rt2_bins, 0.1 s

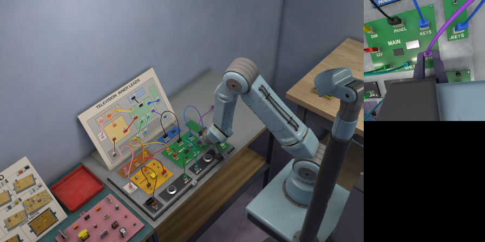R 535 80 59, 62 1 -78, 1 -100 0, 15. Base. Camera -267 877 1343, 53 -46 -71, -71 -70 -7

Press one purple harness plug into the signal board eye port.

0 128 128 128 128 128 128 255 128 128 128
